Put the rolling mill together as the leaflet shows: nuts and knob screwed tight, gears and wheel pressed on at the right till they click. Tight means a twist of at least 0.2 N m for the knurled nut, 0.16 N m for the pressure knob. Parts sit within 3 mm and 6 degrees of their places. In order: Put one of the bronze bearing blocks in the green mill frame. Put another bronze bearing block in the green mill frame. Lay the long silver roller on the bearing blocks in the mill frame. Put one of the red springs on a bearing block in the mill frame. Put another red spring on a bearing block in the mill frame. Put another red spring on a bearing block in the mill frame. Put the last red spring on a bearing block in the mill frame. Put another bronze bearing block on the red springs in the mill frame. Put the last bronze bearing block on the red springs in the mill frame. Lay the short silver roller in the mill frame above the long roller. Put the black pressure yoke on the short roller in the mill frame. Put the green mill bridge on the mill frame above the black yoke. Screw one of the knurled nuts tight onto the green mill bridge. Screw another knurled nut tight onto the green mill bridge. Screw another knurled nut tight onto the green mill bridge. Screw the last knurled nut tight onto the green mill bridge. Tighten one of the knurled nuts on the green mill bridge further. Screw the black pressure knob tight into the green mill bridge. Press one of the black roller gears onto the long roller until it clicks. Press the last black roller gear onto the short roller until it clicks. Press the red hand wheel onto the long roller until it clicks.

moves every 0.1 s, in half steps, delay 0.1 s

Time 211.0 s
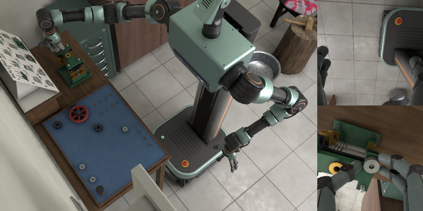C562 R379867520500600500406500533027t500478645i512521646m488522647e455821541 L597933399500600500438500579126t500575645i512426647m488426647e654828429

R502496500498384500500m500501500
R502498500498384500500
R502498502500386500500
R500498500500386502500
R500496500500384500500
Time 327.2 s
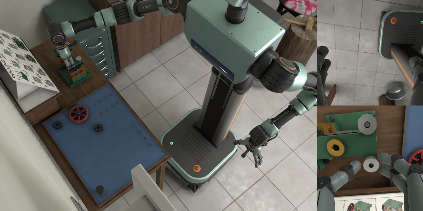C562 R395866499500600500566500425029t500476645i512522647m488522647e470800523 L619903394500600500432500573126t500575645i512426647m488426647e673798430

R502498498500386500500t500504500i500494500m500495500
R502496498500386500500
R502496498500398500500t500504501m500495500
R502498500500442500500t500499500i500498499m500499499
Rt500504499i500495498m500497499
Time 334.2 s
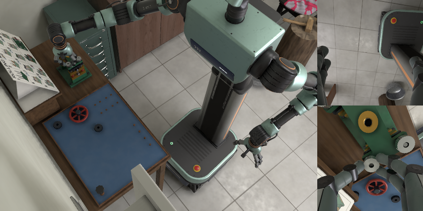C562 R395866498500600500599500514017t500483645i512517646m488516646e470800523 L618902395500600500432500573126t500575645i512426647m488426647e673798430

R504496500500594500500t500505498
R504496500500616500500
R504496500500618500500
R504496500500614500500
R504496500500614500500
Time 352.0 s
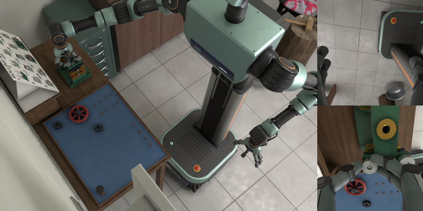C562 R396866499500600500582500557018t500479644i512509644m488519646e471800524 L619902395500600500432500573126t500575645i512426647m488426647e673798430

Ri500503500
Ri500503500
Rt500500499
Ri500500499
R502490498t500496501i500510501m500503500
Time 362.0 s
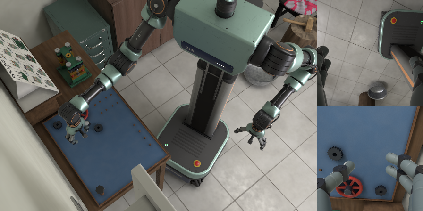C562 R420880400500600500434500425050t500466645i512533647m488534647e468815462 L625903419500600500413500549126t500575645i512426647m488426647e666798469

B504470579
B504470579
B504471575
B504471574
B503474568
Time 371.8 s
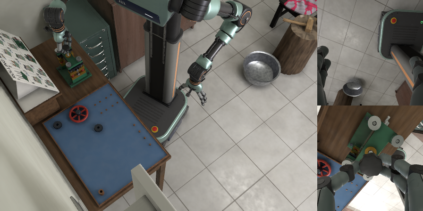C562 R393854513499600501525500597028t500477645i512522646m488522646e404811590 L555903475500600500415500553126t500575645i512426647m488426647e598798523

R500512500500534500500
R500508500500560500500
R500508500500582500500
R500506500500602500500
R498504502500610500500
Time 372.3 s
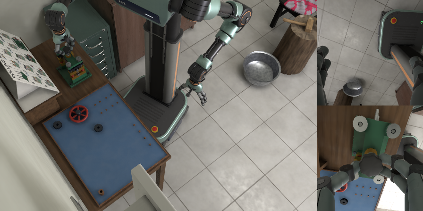C562 R393858513499600501575500566028t500477645i512522646m488522646e408814589 L555903475500600500415500553126t500575645i512426647m488426647e598798523

R500502502500614500500
R500500502500614500500
R500498500500614500500
R500498500500618500500t500517494i500487496
R502498500500618500500m500485495
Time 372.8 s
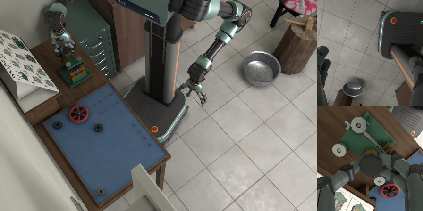C562 R393858514501600501597500477028t500477645i512522646m488522646e407813590 L555903475500600500415500553126t500575645i512426647m488426647e598798523

R502498500500618500500
R502498500500614498500i500488496
R502498500500616500500
R502498500500618500500
R504498498500616500500
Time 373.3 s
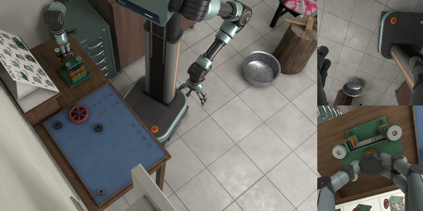C562 R393858514502600500516500401028t500477645i512522646m488522646e405810592 L555903475500600500415500553126t500575645i512426647m488426647e598798523

R504498498500614500500
R504498498500614500500
R504498498500618500500
R504498498500618500500
R502498496500614500500
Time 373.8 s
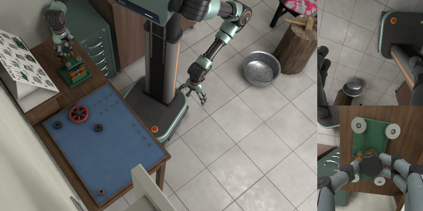C562 R394859514501600499422500438028t500477645i512522646m488522646e405810592 L555903475500600500415500553126t500575645i512426647m488426647e598798523

R502498496500616500500
R502498496500616500500
R502498496500620500500
R502498496500622500500
R500498496500622500500
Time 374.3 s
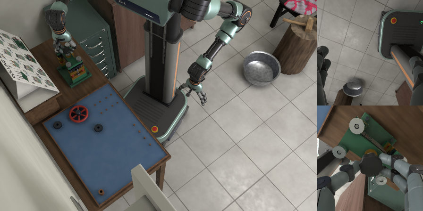C562 R394859514500600499408500540028t500477645i512522646m488522646e407812592 L555903475500600500415500553126t500575645i512426647m488426647e598798523

R500498496500620500500
R500498496500624500500
R500498496500610500500
R500498498502562500500
hold
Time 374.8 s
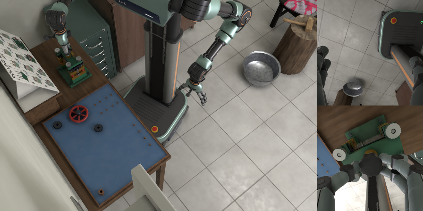C562 R394859513499600500478500598028t500477645i512522646m488522646e408813590 L555903475500600500415500553126t500575645i512426647m488426647e598798523

hold
Rt500515495i500489497m500486495
Rt500507498i500495499m500494498
Rt500499500i500501500m500501500
Rt500498500i500502500m500502500
Rt500497500i500503500m500502500
Rt500496500i500503500m500503500
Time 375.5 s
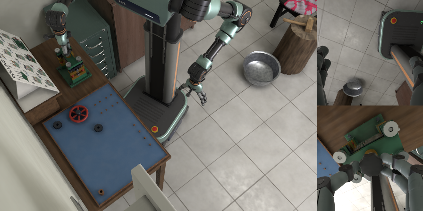C562 R394859513499600500479499598032t500475645i512524647m488525646e409814590 L555903475500600500415500553126t500575645i512426647m488426647e598798523

Rt500495500i500505500m500505500
hold
Rm500502500
hold
Rt500499500
R500498500500464500500
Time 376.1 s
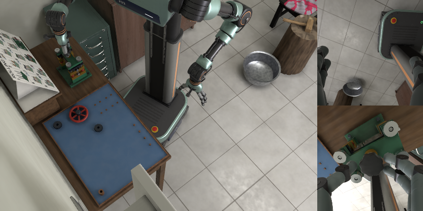C562 R394858513499600500479499598042t500470645i512530647m488529646e409814590 L555903475500600500415500553126t500575645i512426647m488426647e598798523

R500498500500416498500
R502498500500388498500
R502498500500382498500
R502498502500380498500
R500498502500382500500
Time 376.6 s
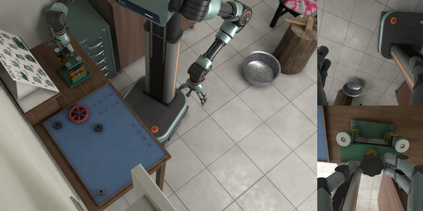C562 R394858513500600500413500550043t500469645i512530647m488529646e407813590 L555903475500600500415500553126t500575645i512426647m488426647e598798523

R500500502498382500500
R500500500500382500500
R500498502500380500500
R500498500500380500500
R500500500500380500500
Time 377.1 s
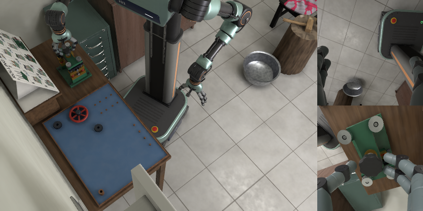C562 R394858514500600500416500446043t500469645i512530647m488529646e407812591 L555903475500600500415500553126t500575645i512426647m488426647e598798523

R500500500500382500500
R498498502500382500500
R498498500500382500500
R500500500500382500500
R500500500500384500500
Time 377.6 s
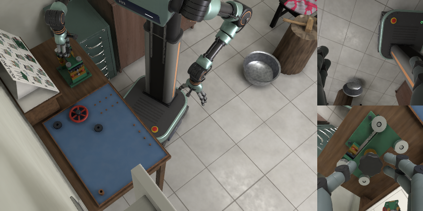C562 R393858514500600500510500401043t500469645i512530647m488529646e406812591 L555903475500600500415500553126t500575645i512426647m488426647e598798523

R500498500500386500500
R500498498500384500500
R500498498500388500500
R500500498500388500500
R498500500500388500500
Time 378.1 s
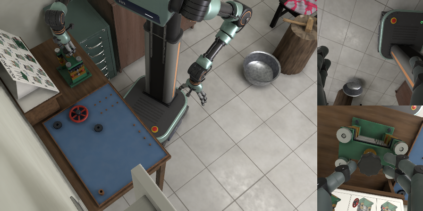C562 R393858514500600500591500459043t500469645i512530647m488529646e406812591 L555903475500600500415500553126t500575645i512426647m488426647e598798523

R500498500500386500500
R500498498500386500500
R502498498500386500500
R502500498500388500500t500505500i500495500m500496500
R502500500500384500500
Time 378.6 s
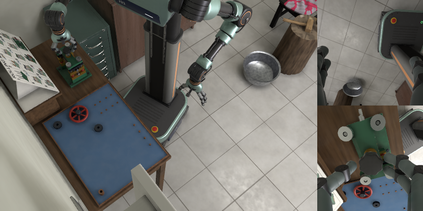C562 R393858513500600500582500558043t500469645i512530647m488529646e407812590 L555903475500600500415500553126t500575645i512426647m488426647e598798523

R500498500500396500500i500495500m500496500
R500498500500436500500t500505500i500495500m500496500
Rm500496500
Rt500505499i500496499
R502500500500500500500t500512496i500490497m500492498
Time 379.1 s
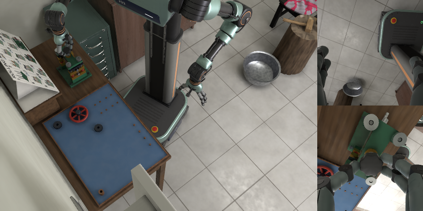C562 R393858513500600500535500594032t500475645i512524647m488524646e407813590 L555903475500600500415500553126t500575645i512426647m488426647e598798523

Rt500517493i500485495m500488496
Rt500514495i500488496m500490497
R500498500t500512496i500489497m500492498
Rt500508498i500491498m500495499
R500498500500530500500i500492498
R500498500500576500500
R500500500500606500500
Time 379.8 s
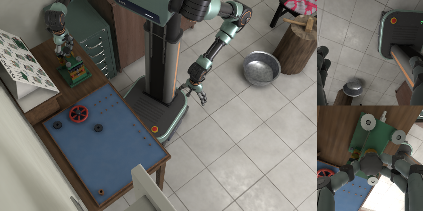C562 R393858513500600500558500582029t500477645i512523647m488522646e407812590 L555903475500600500415500553126t500575645i512426647m488426647e598798523

R500500502500612500500t500508498m500495499
R500498502500614500500i500493498
R502498500500614500500t500509498i500492498
R502500500500616500500t500508498i500493499
R502500502500616500500t500509497i500492498
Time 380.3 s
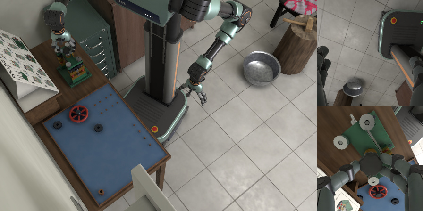C562 R393858514500600500600500491029t500476645i512523647m488522646e406812591 L555903475500600500415500553126t500575645i512426647m488426647e598798523

R502500500500616500500t500510497
R502500500500616500500
R504498500500616500500t500509497i500493498
R504500500500616500500
R504500498500616498500
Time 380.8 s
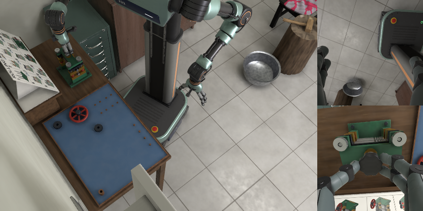C562 R393858514500600500540500408029t500476645i512522647m488522646e406811591 L555903475500600500415500553126t500575645i512426647m488426647e598798523

R504498498500616498500
R504498498500616500500
R504500498500614500500
R504500496500614500500
R504498496500618500500
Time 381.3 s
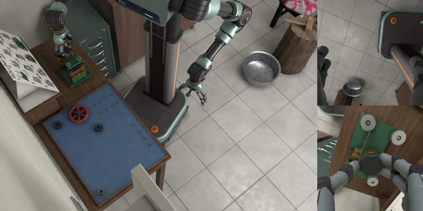C562 R393858514500600500448500414029t500476645i512522647m488522646e406811591 L555903475500600500415500553126t500575645i512426647m488426647e598798523

R502498496500618500500
R502500496500616500500t500510497
R502500496500614500500
R500498496500616500500i500492498m500495498
R500498496500616500500m500494498
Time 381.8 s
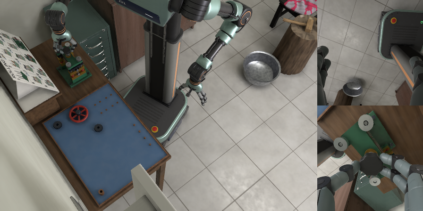C562 R394859514501600500401501515029t500477645i512523647m488522646e407812591 L555903475500600500415500553126t500575645i512426647m488426647e598798523

R500500496500616500500t500505499i500496499m500497499
R498500496500616500500t500499500i500499500m500500501
R498498496500572500500t500498500i500501500m500501500
R500498498500484500500t500497500i500503500m500503500
R502500500500414500500t500496500i500504500m500503500
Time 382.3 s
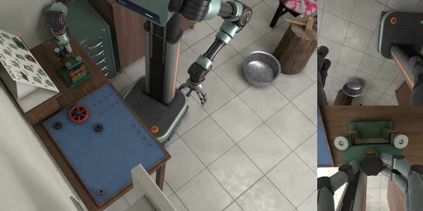C562 R394858513501600500429501571033t500474645i512525647m488525647e407812590 L555903475500600500415500553126t500575645i512426647m488426647e598798523

R502500500500388500500t500496500i500505500m500505500
R500500500500384502500t500496500m500505500
R500498502500382502500
R502498502500384500500m500501500
R500500502500386498500
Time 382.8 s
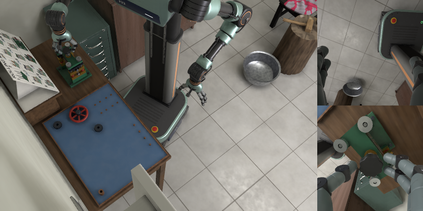C562 R394858514500600500404500474043t500470645i512530647m488530647e407812591 L555903475500600500415500553126t500575645i512426647m488426647e598798523

R500500502500386500500
R498500502500382500500
R500498500500382500500
R500498500500386500500
R500498500500386500500
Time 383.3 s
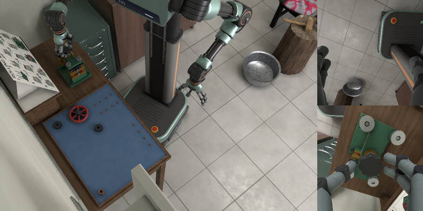C562 R394859514500600500476500403043t500469645i512530647m488530647e407812591 L555903475500600500415500553126t500575645i512426647m488426647e598798523

R498500500500386500500
R498500500500384500500
R498498500500384500500
R500498498500386500500
R500500498500386500500
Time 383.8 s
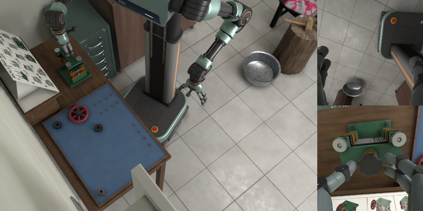C562 R393858514500600500573500431043t500469645i512530647m488530647e406812591 L555903475500600500415500553126t500575645i512426647m488426647e598798523

R500500498500384500500
R500498500500384500500
R500498500500386500500
R500500498500384500500
R500500498500384500500
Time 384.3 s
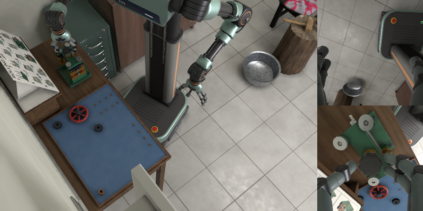C562 R393859513500600500595500531043t500469645i512530647m488530647e407812590 L555903475500600500415500553126t500575645i512426647m488426647e598798523

R502498498500384500500t500505500i500494500m500495500
R502498500500384500500
R502498500500400500500m500495500
R502500500500440500500t500505500i500495500m500495500
Rt500503499i500496499m500498499
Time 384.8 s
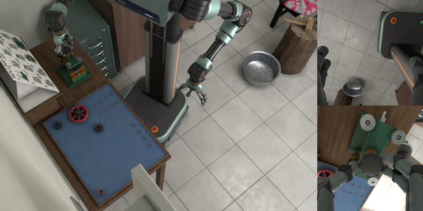C562 R393859513500600500536500593033t500475645i512525647m488525647e408813590 L555903475500600500415500553126t500575645i512426647m488426647e598798523

Rt500509497i500492497m500493498
Rt500511496i500490496m500491497
Ri500491497
Rt500513496i500489497m500490497
R500498498
R500498496t500513496i500488497m500489497
hold
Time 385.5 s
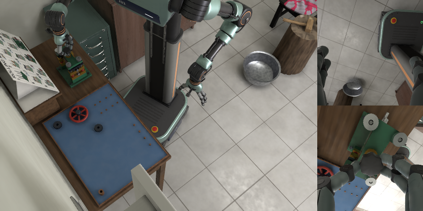C562 R393859513500600500535500594028t500478644i512523646m488523646e408813590 L555903475500600500415500553126t500575645i512426647m488426647e598798523

Rt500513496
Rt500512496
hold
R500498498498534500500
R498498498498580500500t500511497i500489497m500490498
R500498498500606500500
R500498498500616500500
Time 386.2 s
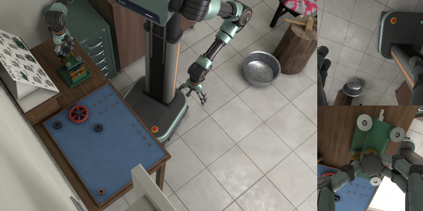C562 R393859513500600500559500581028t500478645i512523646m488523646e407813590 L555903475500600500415500553126t500575645i512426647m488426647e598798523

R500500498500618500500t500510496i500490497m500491497
R500500498500614500500t500510497m500492498
R500498498500618500500t500509497i500491498m500493498
R502498498500616500500
R502500498500614500500t500510497
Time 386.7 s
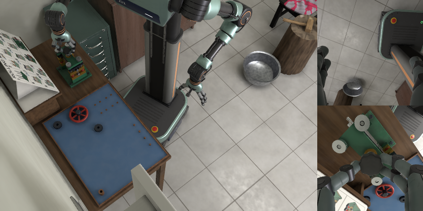C562 R393859514500600500599500488029t500477645i512523646m488522646e407812590 L555903475500600500415500553126t500575645i512426647m488426647e598798523

R502500498500618500500
R502498498500616500500
R502498498500614500500
R504500498500616500500t500510497i500493498
R504500498498618500500
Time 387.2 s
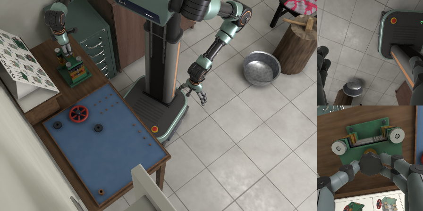C562 R393859514500600500528501404029t500476645i512522646m488522646e408813590 L555903475500600500415500553126t500575645i512426647m488426647e598798523

R504498496498616500500i500494498m500495499
R504498496500616498500
R504500496500618498500
R504500496500618500500
R505498494500616500500
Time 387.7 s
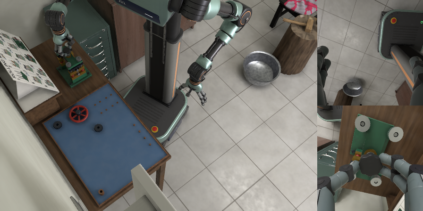C562 R393859514500600500430501429029t500476645i512522646m488522646e407813590 L555902475500600500415500553126t500575645i512426647m488426647e598798523

R505498494500618500500
R503500494500618500500
R503500494500618500500
R502498496500616500500t500508497m500493498
R500498496500616500500t500504499i500497499m500496499
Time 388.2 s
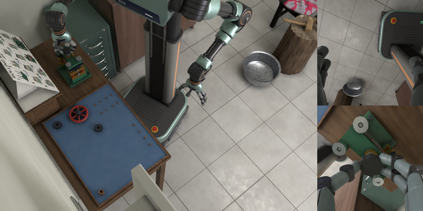C562 R394859514500600501401500517029t500477645i512522646m488524646e408813590 L555902475500600500415500553126t500575645i512426647m488426647e598798523

R500500496500616500500t500499500i500499500m500499500
R500498496500564500500t500498500i500501500m500501500
R502498498500474500500t500496500i500502500m500502500
R502500498498410500500t500495500i500503500m500503500
R502500500498388500500t500495500i500505500m500504500
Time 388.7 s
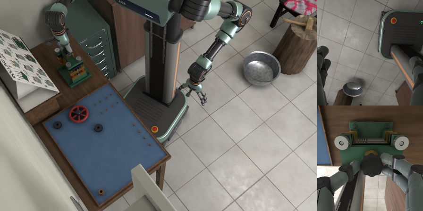C562 R394859513501600500422500563034t500475645i512525647m488527647e408813590 L555903475500600500415500553126t500575645i512426647m488426647e598798523

R502500502500382500500t500496500
R502498502500384500500m500501500
R500498500500382500500
R500500502500386500500
R500500502500386500500
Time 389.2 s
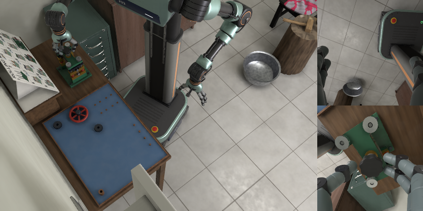C562 R394859513500600500404500471042t500470645i512529647m488530647e408813590 L555903475500600500415500553126t500575645i512426647m488426647e598798523

R500498502500384500500
R498498500498386500500
R498500500500382500500
R498500500500386500500
R500498500500386500500
